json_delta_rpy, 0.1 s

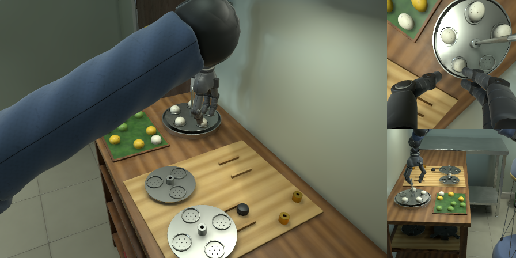R 919 -116 96, 4 0 -100, 96 26 4, 43, tips 0 -33 176, 15 32 178, -15 33 178. Base. Camera 160 -738 710, 62 54 -57, 68 -74 3

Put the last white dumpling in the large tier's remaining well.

{"arm": {"position": {"x": -16.8, "y": 5.4, "z": -2.2}, "rotation": {"roll": -0.1, "pitch": 0.2, "yaw": 0.0}, "grip": 0.29}}
